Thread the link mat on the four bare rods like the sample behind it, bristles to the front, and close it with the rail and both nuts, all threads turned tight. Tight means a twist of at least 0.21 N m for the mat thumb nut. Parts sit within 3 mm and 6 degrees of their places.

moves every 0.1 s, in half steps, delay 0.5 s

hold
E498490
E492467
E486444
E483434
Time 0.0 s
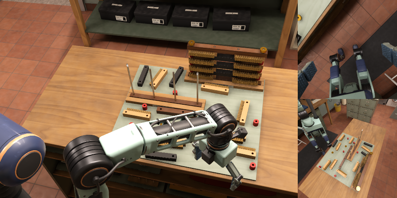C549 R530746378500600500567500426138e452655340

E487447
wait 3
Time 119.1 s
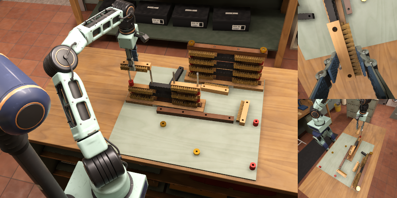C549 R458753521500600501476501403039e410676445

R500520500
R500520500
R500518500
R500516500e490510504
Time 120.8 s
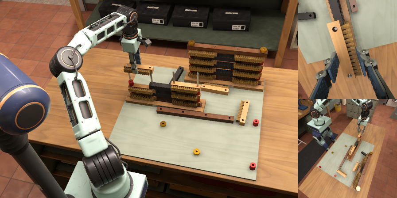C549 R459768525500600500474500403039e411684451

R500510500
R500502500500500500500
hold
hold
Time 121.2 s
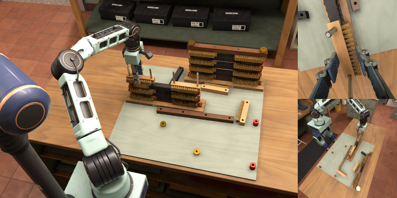C549 R459783525500600500474500403039e410690455

hold
R500482500
R500458500500496500500
R506424497501484501500
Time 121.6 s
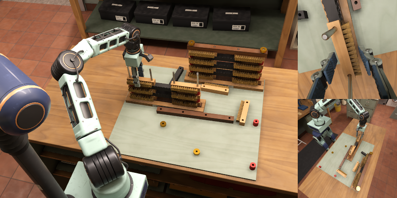C549 R459784525500600501474501403052e409691455

R516402493500470503500
R543398484500458506500e543452484
R572416474498450507485e558460491
R597440467498444507500e572466497
R608462462498442507500e581478502
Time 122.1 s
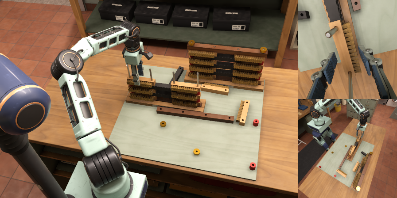C549 R459778525500600501477501403052e411686452

R612480458497438506500e583490505
R617492459497434506500e588502510
R612506460496432507500e586512514
R614522459494430506500e585522515
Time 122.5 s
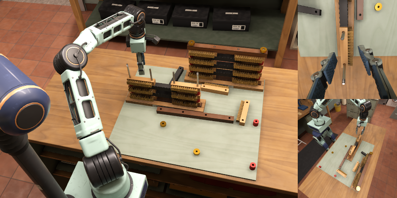C549 R470758521496600501510501400048e423677450

R608538462494430503500
R607550463494428503500
R602554465494428503500
R604556463493426501500
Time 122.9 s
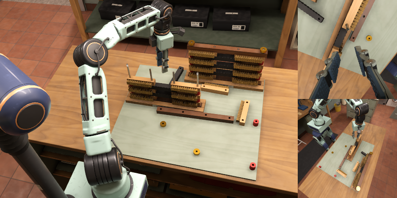C549 R498755511492600495560501420037e442676452

R604556463493426501500e561546508
R602556465493430498500
R605556465494430497500
R605556465494430497500
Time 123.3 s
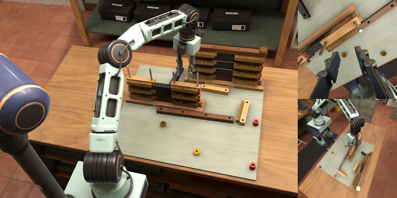C549 R521765502493599486592501462037e459684455

R602554465494434497500
R602556465493438496500
R604556466496442496500e543538489
R604556466497444494500
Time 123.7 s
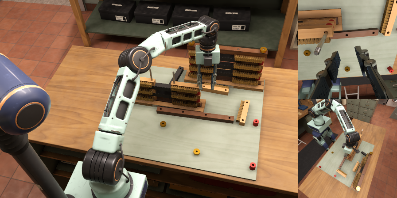C549 R544777494503598479599501515037e473694455

R604554466497448494500
R597550470499456496500
R574540476499468496500
R547524485501480496500
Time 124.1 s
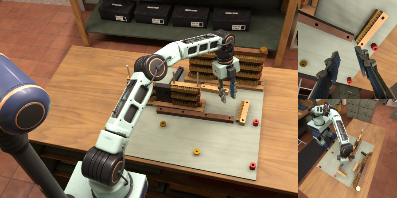C549 R564788486513597478584501554037e484702453

R520508497
hold
hold
R499500501
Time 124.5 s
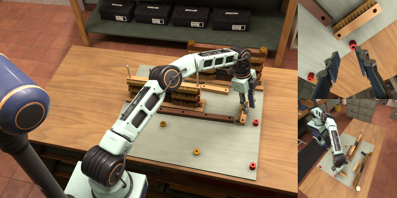C549 R585799478522596482560501580037e496711448

R500504500
R501520499
R501540499
R501560499
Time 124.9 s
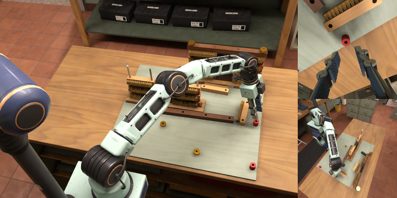C549 R589801477524596484555500584037e497712447

R503566500
R500552500
R500528500
R500512500
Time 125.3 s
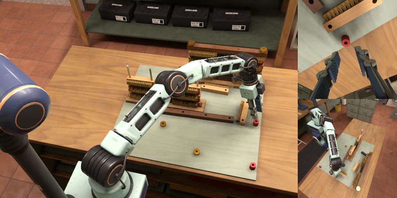C549 R589804477524596484555500583037e498714447

hold
hold
hold
R500500500499500499463
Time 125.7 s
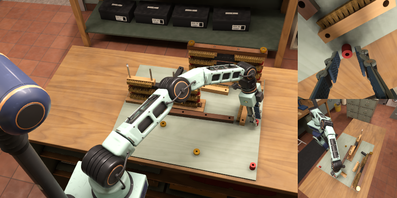C549 R590816477524596484555500583037e500721447

hold
hold
hold
hold
hold
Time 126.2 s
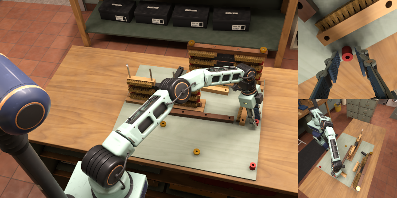C549 R590817477524596484555500583037e500722447

R499490501
R496476501501500501500
R484452507501494501500
R464428515500484500500e454422519
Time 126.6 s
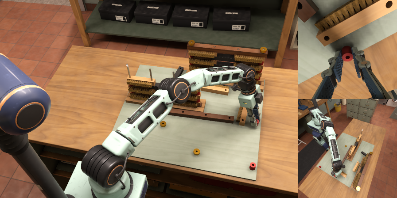C549 R590817477525595484555500583022e499722447

R446414525500474500500
R436410529499466501500
R432412530499460501500
R430412532499458501500
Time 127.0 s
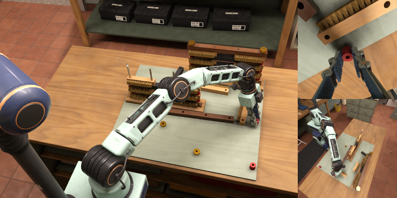C549 R589814477524596484555500584022e498716448

R430410532499456501500
R432414530499456501500
R432414533499458501500e447430471
R429412533499462501500
